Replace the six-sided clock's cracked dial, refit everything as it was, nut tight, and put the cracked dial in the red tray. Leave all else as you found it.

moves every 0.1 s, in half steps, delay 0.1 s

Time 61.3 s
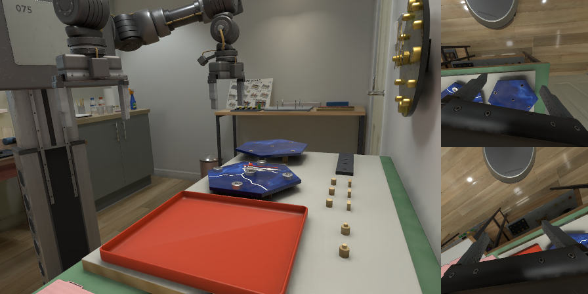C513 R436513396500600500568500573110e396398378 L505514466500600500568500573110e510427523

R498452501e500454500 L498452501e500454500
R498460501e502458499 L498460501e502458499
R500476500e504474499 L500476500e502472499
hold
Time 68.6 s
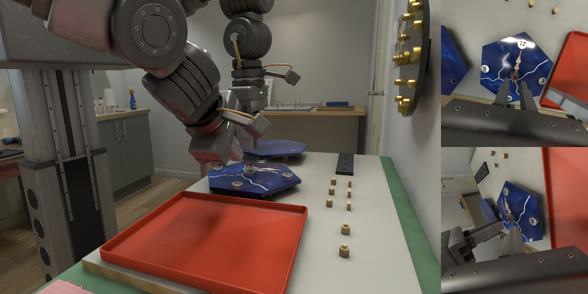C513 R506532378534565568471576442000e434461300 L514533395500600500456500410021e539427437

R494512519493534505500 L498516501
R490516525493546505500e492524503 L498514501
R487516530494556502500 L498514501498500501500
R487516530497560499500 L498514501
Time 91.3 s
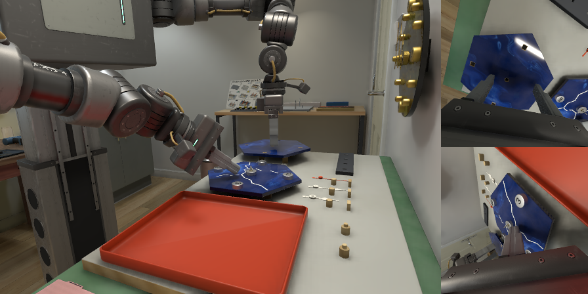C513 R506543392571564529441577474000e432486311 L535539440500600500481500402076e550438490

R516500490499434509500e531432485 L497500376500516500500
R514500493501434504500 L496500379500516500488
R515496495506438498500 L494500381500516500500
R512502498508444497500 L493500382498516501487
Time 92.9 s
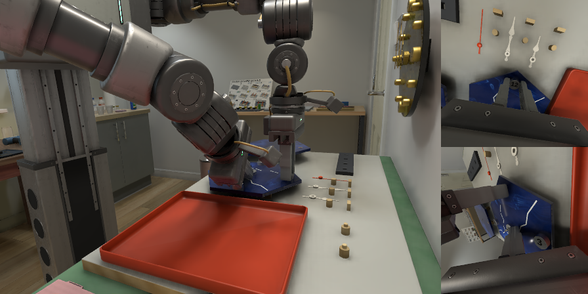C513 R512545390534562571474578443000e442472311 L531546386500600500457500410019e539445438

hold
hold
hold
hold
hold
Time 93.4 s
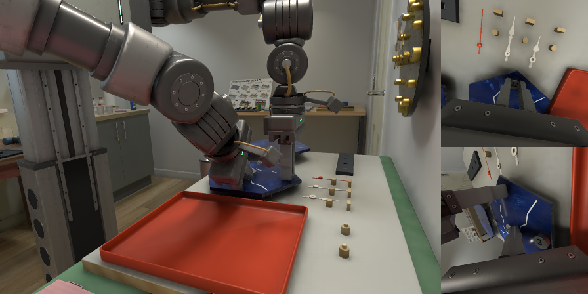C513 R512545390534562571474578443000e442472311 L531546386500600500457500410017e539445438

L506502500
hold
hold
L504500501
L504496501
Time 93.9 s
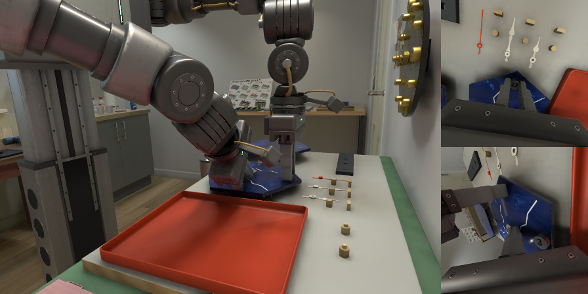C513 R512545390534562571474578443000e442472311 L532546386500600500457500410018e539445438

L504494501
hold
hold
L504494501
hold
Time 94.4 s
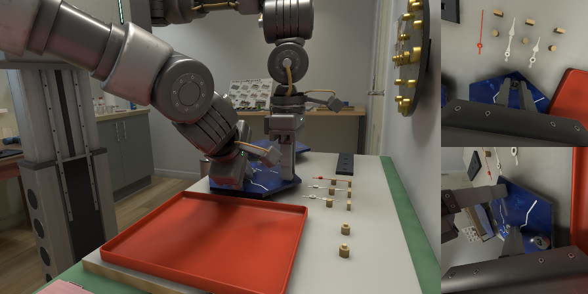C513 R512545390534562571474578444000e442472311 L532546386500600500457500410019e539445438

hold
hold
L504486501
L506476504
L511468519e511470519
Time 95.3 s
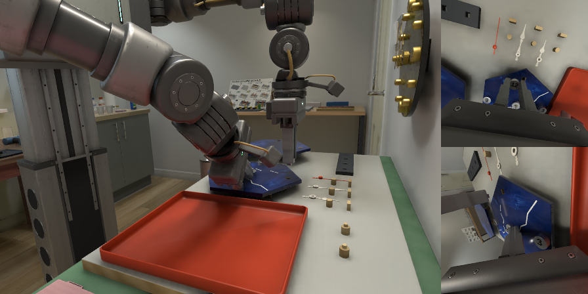C513 R512545390534562571474578444000e442472311 L534539394500600500458500409019e543439446

L541502617501494502500e528490611
L539504618501494502500e519494614
L543502616501494502500e515490616
L539506611501494502500
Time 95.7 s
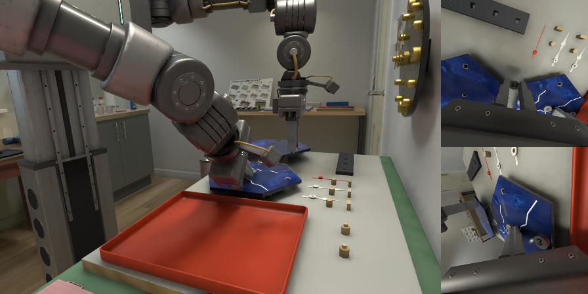C513 R512545390534562571474578443000e442472311 L542539417500600500462500407019e549437468

L538502601501494502500
L527504577
L520504552500496500500
L512504523
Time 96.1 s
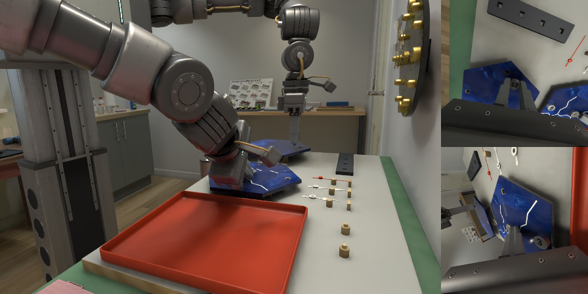C513 R512545390534562571474578443000e442472311 L549539437499600500466499406019e550437488

L507504508
hold
hold
L504502499
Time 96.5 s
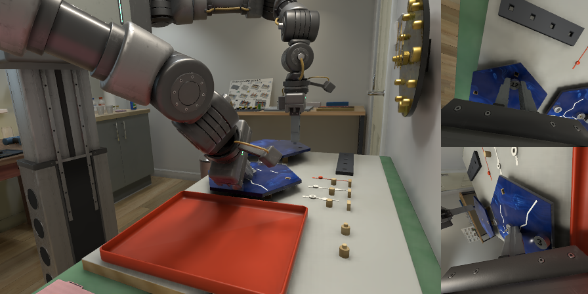C513 R512545390534562571474578443000e442472311 L550539440499600500467500406019e550437491

hold
hold
L503502497
hold
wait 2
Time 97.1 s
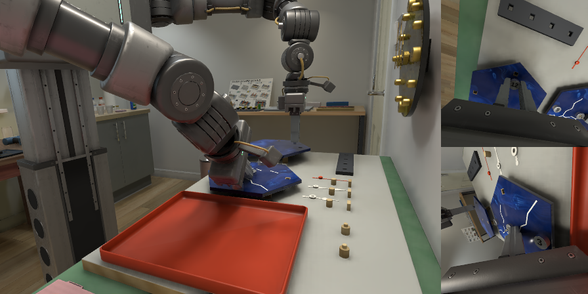C513 R512545390534562571474578443000e442472311 L550539440499600500467499406019e550437491

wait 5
L510506499
L518508496
L521510493
L521510493
L513512495
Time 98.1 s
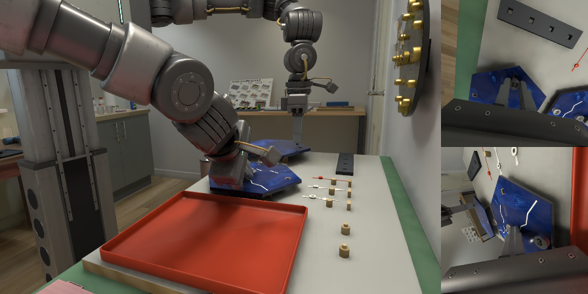C513 R512545390534562571474578443000e442472311 L552540439499600500467499406019e550437490

L508512499
L504512501
L504512501
hold
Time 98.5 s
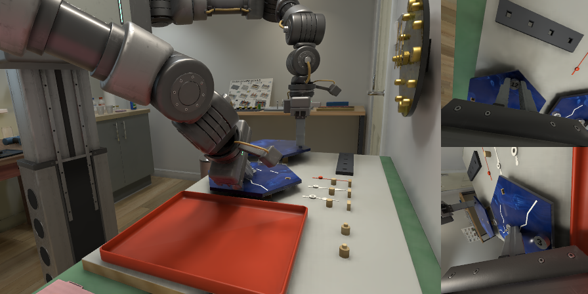C513 R512545390534562571474578443000e442472311 L553542439499600500467499406019e550438489

L504506499501502502517
hold
hold
L504504501
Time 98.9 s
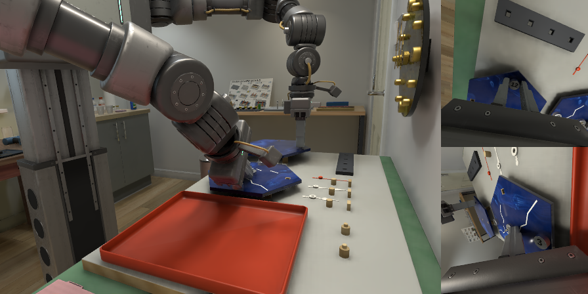C513 R512545390534562571474578443000e442472311 L553542439499600500466500406030e550439489

hold
hold
hold
L501488497
L493476492
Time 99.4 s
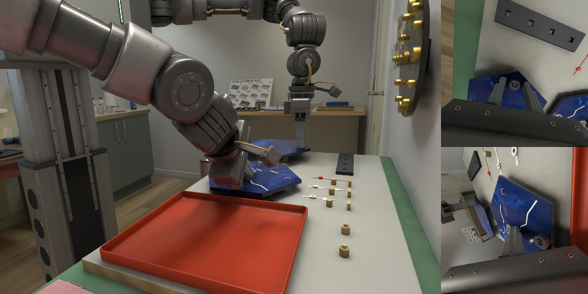C513 R512545390534562571474578443000e442472311 L553542439499600500466500406036e550439489

L468478475500502500500e503480484
L441492459e503488461
L421500445500504500500
L413502439500504500500
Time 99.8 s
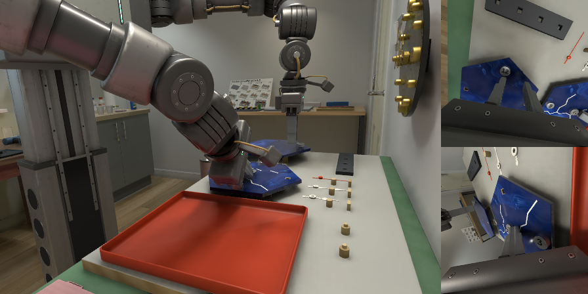C513 R512545390534562571474578443000e442472311 L545539433499600500465500406036e550436485

L409502439500506500500
L409504441
L411502440500506500500
L413502439
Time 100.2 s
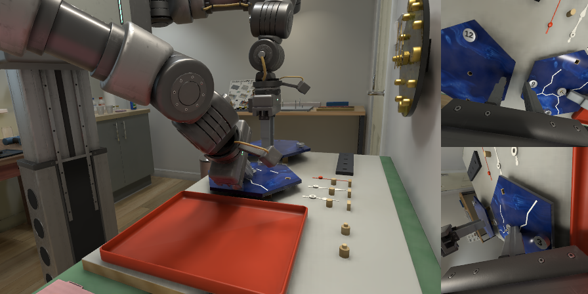C513 R512545390534562571474578443000e442472311 L526539421500600500462500407036e550438471

L411502438501506502500e476508396
L411502438501504502500e472506395
L412504442500506500500e466508397
L420508447e464516409
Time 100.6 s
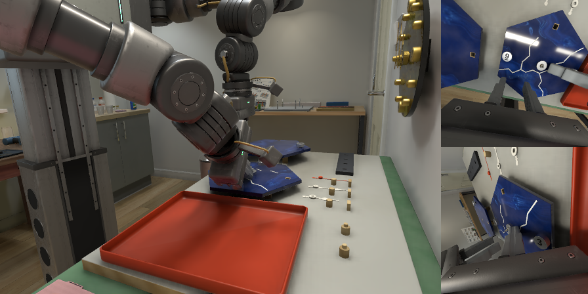C513 R512545390534562571474578443000e442471311 L507539410500600500459500409036e545440450

L446520460e468524433
L471538478e480530462
L494540494e492532488
L502532499499502503500e495524498
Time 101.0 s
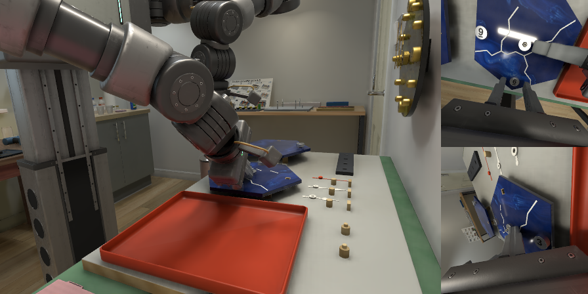C513 R512545390534562571474578444000e442472311 L496543403500600500458500409036e539444436

L506518500e499512503
Le501506504
L504502499500500500500
hold
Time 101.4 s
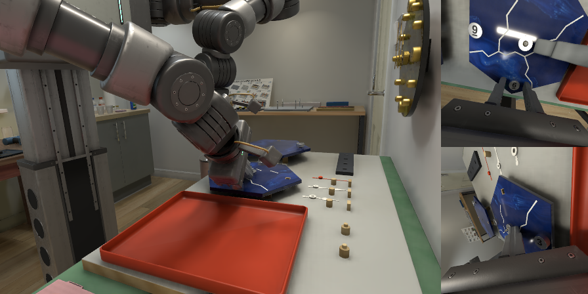C513 R512545390534562571474578443000e442472311 L496546403500600500457500410036e538447436

hold
L504502501500500500464
hold
hold
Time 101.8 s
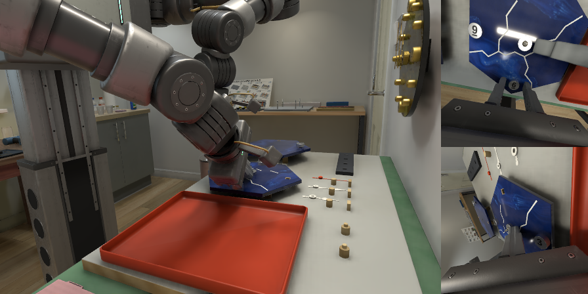C513 R512545390534562571474578443000e442472311 L496546403500600500457500410035e538447436

hold
hold
hold
hold
hold
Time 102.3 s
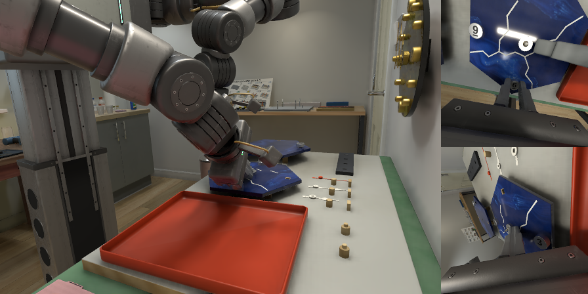C513 R512545390534562571474578443000e442472311 L496546403500600500457500410017e538447436

L502500499
L502498499
L502496499
hold
hold
L502496499
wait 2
R501536502
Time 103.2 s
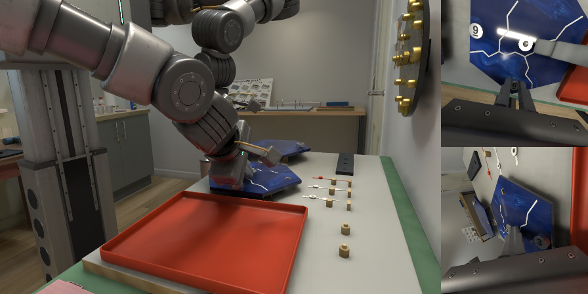C513 R512545390534562571474578443000e442472311 L496546403500600500457500410017e538447436

R501542502 L502496499501498502500
L504494499499480503500
R501544504 L504492499499472503500
L504492499499510503500
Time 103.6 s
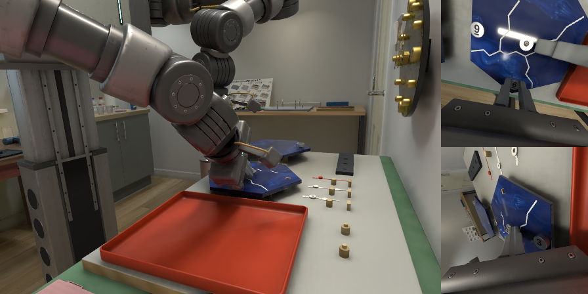C513 R512545390534561571475579444000e442472311 L496546403500600500461500408018e538447436

L503492497500548500500
L504492499500516500500
L504492499499466503500
L506492498499488503500
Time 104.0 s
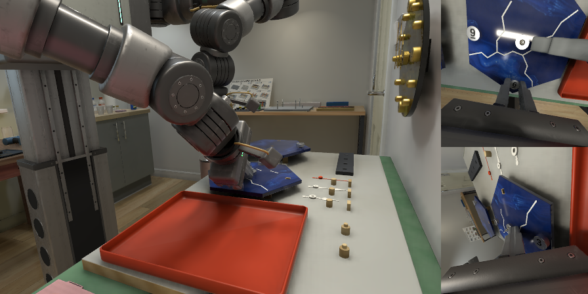C513 R512545390534561571474579444000e442472311 L496546403501600500453501412018e538447436

L506492498501536502500e498484494
L506492498501514502500e498484494
L506494498498462501500
L506494498498468501500
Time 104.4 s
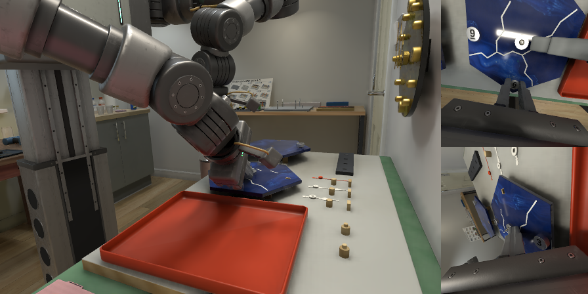C513 R512545390534561571474579444000e442472311 L496545403500600501452501412017e538447436

L506494498498506501500
L506494498501522502500
hold
hold
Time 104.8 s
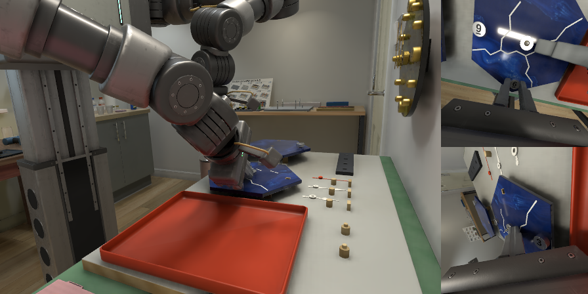C513 R512545390534561571474579444000e442472311 L496545403500600500458500409019e538447436

hold
L505498496
L505502496
hold
L506502498498500501511
hold
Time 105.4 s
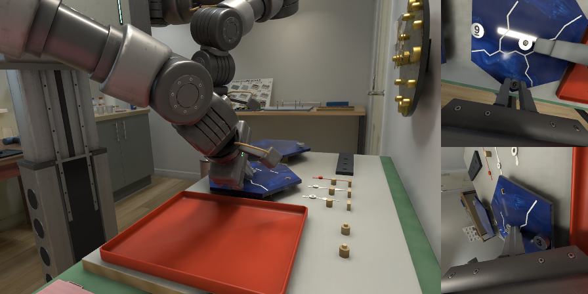C513 R512545390534561571475579444000e442472311 L496545403500600501457501410019e538447436

hold
L506502498
hold
L507508502
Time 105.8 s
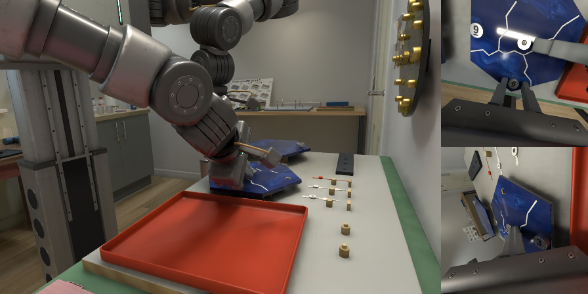C513 R512545390534561571475579444000e442472311 L496545403500600500457500410030e538447436

L507510502
hold
hold
L508504499501500502470
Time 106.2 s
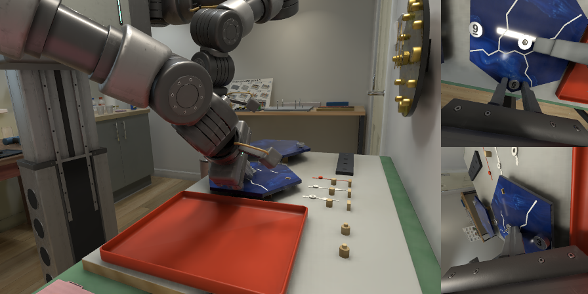C513 R512545390534561571475579444000e442472311 L496546403500600500457500410030e538448436

hold
hold
hold
hold
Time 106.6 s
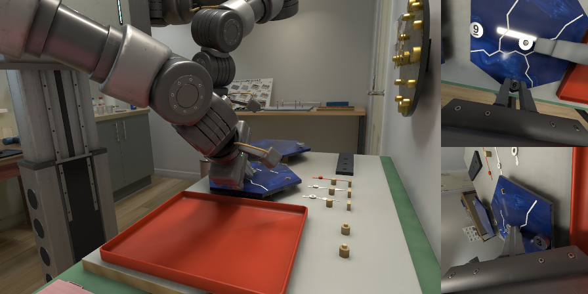C513 R512545390534561571475579444000e442472311 L496546403500600500457500410019e538448436

hold
L505498496500480500500
L505496496500470500500
L505494496498508501500
L506494498499548503500
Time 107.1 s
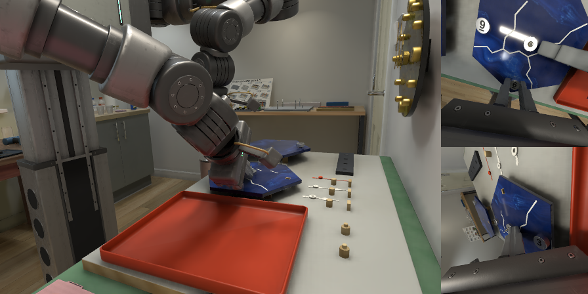C513 R512545390534561571475579444000e442472311 L496546403500600501467501406019e538448436

L506494498499516503500e500490500
L505494496498466501500
L507494495498490501500
L508496497500538500500
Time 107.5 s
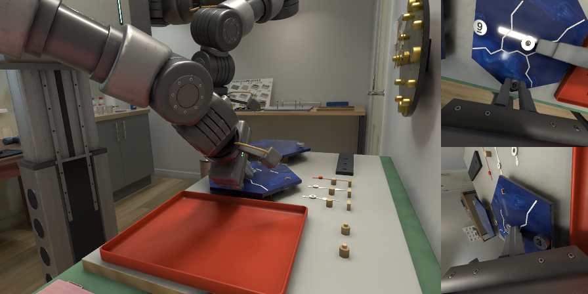C513 R512545390534561571475579444000e442472311 L496545403500600500465500406017e538447436

L506500500501514502500
L506504500501464502500e500500500
L507504502501486502500
L506504500500536500500
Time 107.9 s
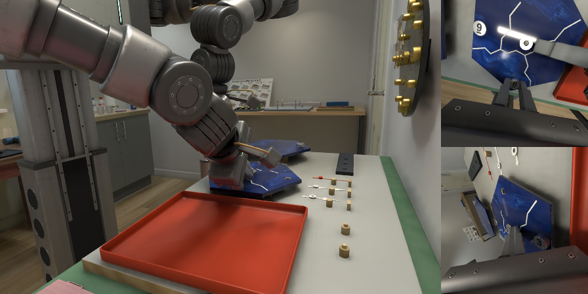C513 R512545390534561571475579444000e442472311 L496544403500600500465500406019e539447436

L506502500500514500500
L508502499500464500500
L509502501501486502500
L506504500501536502500
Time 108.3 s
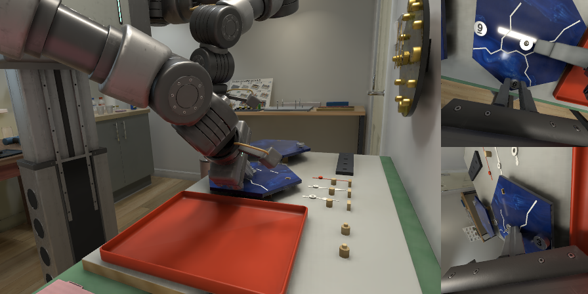C513 R512545390534561571475579444000e442472311 L496544403500600500465500406019e538446436

L506502500501514502500
L506502498500464500500e502496499
L506502500500486500500
L508502499500538500500
